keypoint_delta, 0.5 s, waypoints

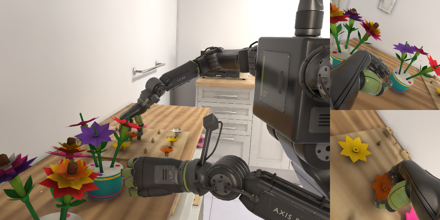R -131 394 1176, 1 100 -1, -98 1 -20, 30, tips 15 14 124, 15 75 125, 6 44 74, -10 40 66, -21 39 59. L -52 289 644, -36 40 84, 93 16 32, 11, tips 15 -34 124, 21 -60 125, 4 -60 125, -12 -60 122, -28 -62 109. Base. Camera 419, 0 23 97, 100 -1 0

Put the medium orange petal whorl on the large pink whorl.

R500500500493500499507500502t500505500i500496500m500500498r500501499l500500500 L500500500496499499504501502t500500500i500500500m500500500r500500500l500500500 B500500500
